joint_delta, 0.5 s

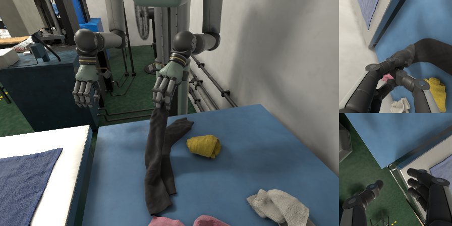R joints 1 2 -14 110 -9 -88 15, 524 -126 982, 37 6 -93, 92 14 37, 50, tips 0 -35 145, 23 32 146, 0 33 147, -23 33 146. L joints -16 3 -4 125 -8 -61 5, 523 186 1037, 73 -10 -67, -67 10 -74, 0, tips 0 -3 140, 23 8 141, 0 -16 149, -23 11 141. Torso joints 936. Base. Camera 959 381 1378, -73 -28 -62, -34 94 -2

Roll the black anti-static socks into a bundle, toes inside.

R500500500500500500500501t500499500i500501500m500500500r500500500 L473504483530512486494501t500488492i500500500m500522491r500500500 B500500500
